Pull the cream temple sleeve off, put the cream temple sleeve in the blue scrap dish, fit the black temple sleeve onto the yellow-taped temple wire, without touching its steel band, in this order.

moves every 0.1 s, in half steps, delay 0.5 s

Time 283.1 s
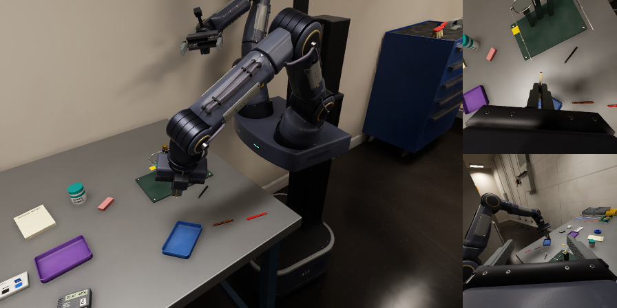C533 R472556499497507400401511504110e531520601 L460620393473593526595529493005e533532419

L504502485464572499500
L504504485465570497500
L504506483467574495500
L506506485468572490500
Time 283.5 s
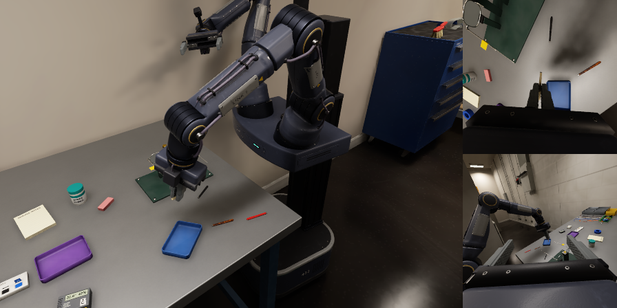C533 R472556499497507400401511504110e531520601 L461621390477596513579526445005e534530420

L506508485468572489500
L506510485468572487500
L506510485469572482500
L504510485471572480500
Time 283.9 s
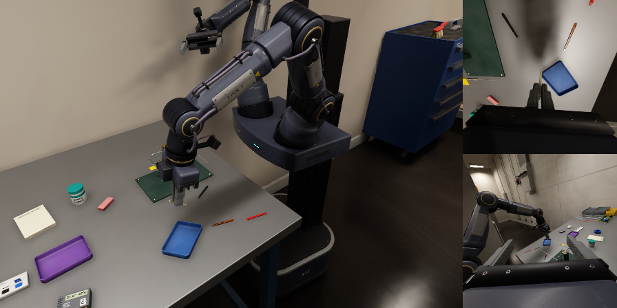C533 R472556499497507400401511504110e531520601 L461622386482598498537505407005e534530421

L504512485474572477500
L506512485474572474500
L506512485474570472500
L506512485475568469500
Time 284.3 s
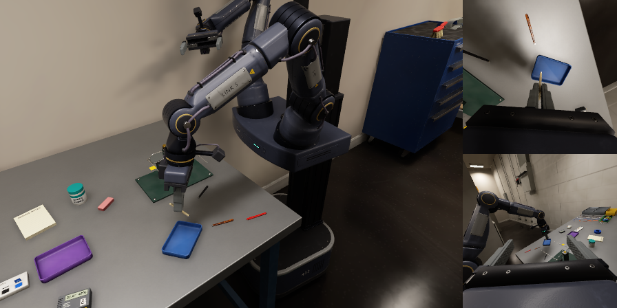C533 R472556499497507400401511504110e531520601 L462624382488598483483481403005e532530421

L506514485477568467500
L506516485479566465500
L504514487481560466500
L503514490485552468500
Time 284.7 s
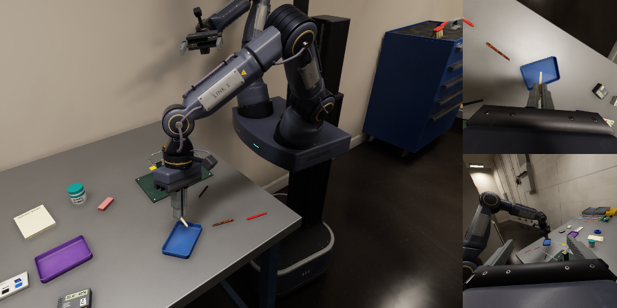C533 R472556499497507400401511504110e531520601 L463627379494595469432473431005e530531421

L503510493488538475500
L503506495492524485500
hold
L502498500500504498500
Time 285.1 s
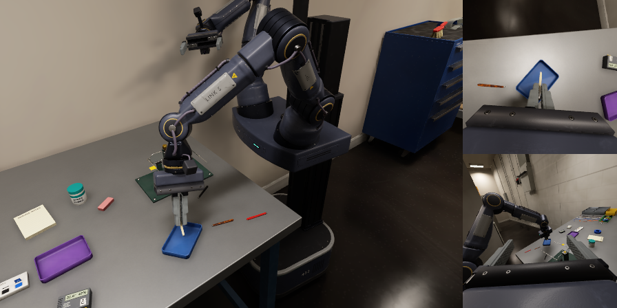C533 R472556499497507400401511504110e531520601 L464631376500590456404488476005e526533422

hold
hold
L502506500
L502514502
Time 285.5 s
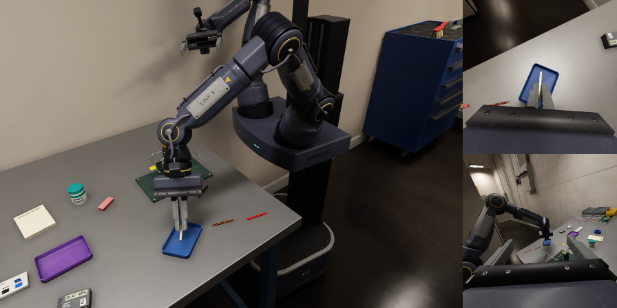C533 R472556499497507400401511504110e531520601 L464632374502587451400500497005e523535422

L504524501
L502528502500498502500
L502524502
L502514502500500500513
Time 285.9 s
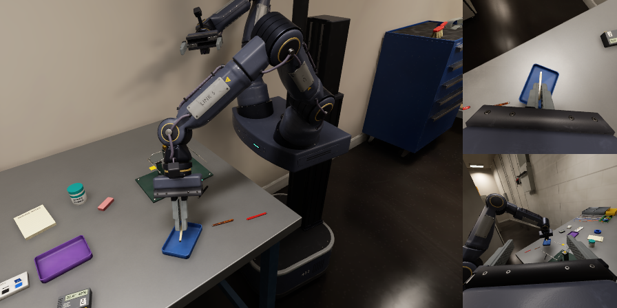C533 R472556499497507400401511504110e531520601 L464633374502587451400500497005e523535422

hold
hold
hold
hold
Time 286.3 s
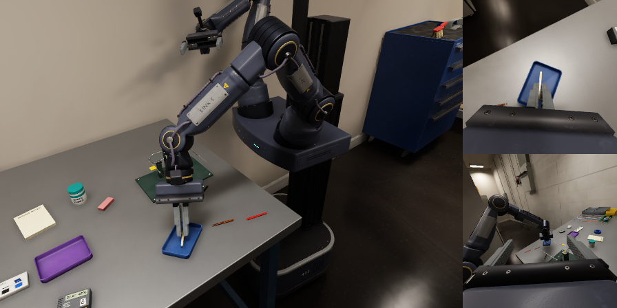C533 R472556499497507400401511504110e531520601 L464639374502587451400500496005e521537421

hold
hold
hold
L500494500
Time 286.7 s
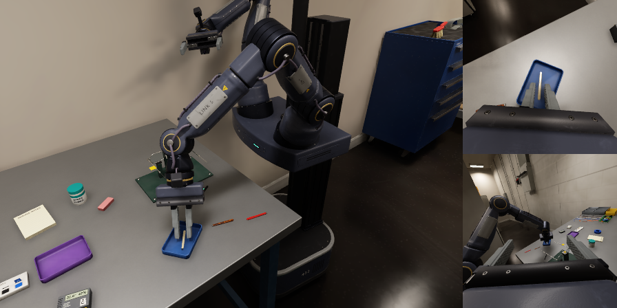C533 R472556499497507400401511504110e531520601 L465639375502587451400500497018e521537421

L500486502
L503478508502502500500
L504472516506504497500
L508470525514506496500
L509470535519508493500
L511474549525510490500
L512484557529512490500
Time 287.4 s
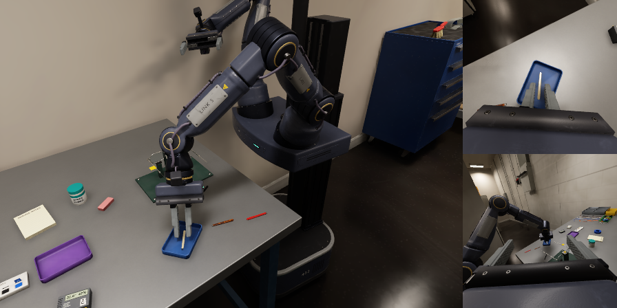C533 R472556499497507400401511504110e531520601 L464637375502587452400500497018e522536421

L513490563533514489500
L516494564535516491500
L516496564535516493500
L516500564535516493500
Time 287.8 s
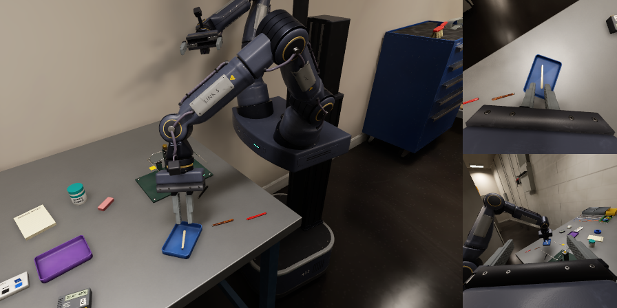C533 R472556499497507400401511504110e531520601 L466631383504593463400505503018e527533421

L514504565535516493500
L514508565536516495500e507520477
L514510565536516497500e506522475
L515512562534514497500e505520477
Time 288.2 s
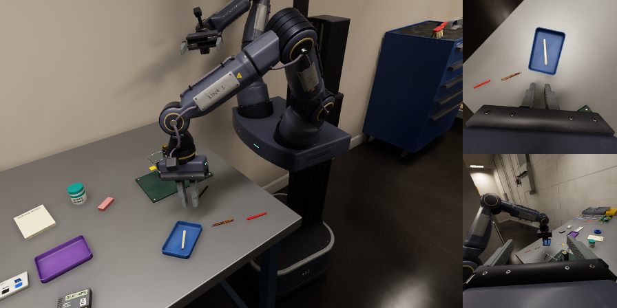C533 R472556499497507400401511504110e531520601 L469629396507599487402509517018e532533418

L512514555530512498500
L511514547526510498500
L509508531518508499500
L505504521510506501500
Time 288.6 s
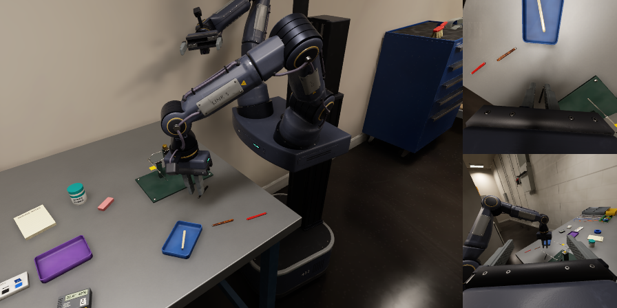C533 R472556499497507400401511504110e531520601 L471631410511599512405507531018e533536414

L504502512
L503500504502500500500
hold
hold
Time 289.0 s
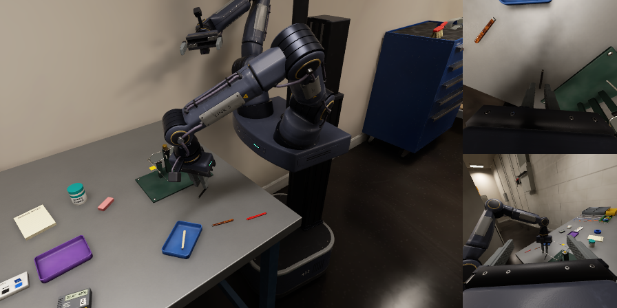C533 R472556499497507400401511504110e531520601 L473634420514595529408501539018e533540411

L503504504
L503512506
L505518507
L505520507
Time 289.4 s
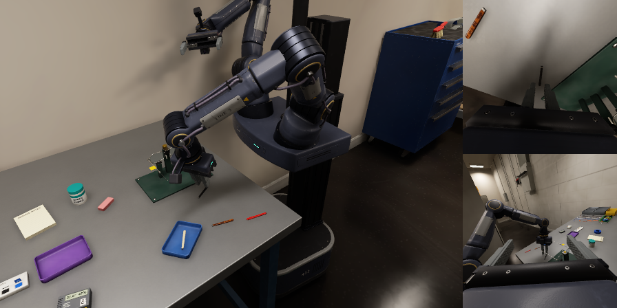C533 R472556499497507400401511504110e531520601 L474634421514594531408500540018e533541410

L505520509
L503518508
L503512506
L503506504
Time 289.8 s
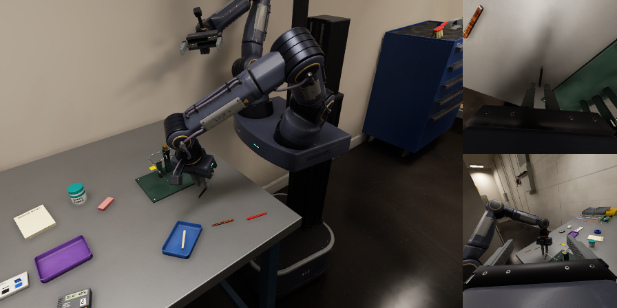C533 R472556499497507400401511504110e531520601 L474637422514594531408500540018e533541410

L502502502
hold
L502502502500500500482
hold
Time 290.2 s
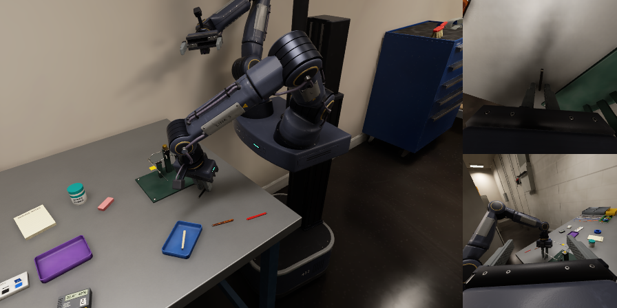C533 R472556499497507400401511504110e531520601 L475641423514594531408500540018e532543409

hold
hold
hold
hold
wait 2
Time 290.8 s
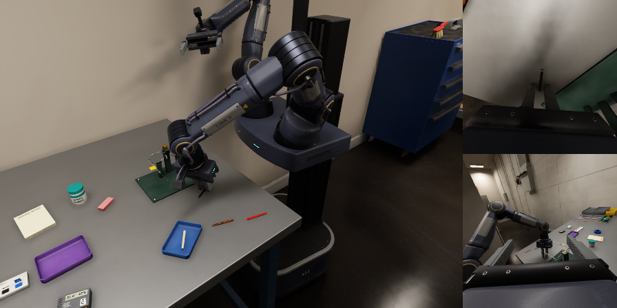C533 R472556499497507400401511504110e531520601 L474641423514594531408500540006e532543409

L502496500
L502488498
L499470492498492498500
L496458486495482495500
L493452483488464490500
L493454481484446484500
L491458481479432481500
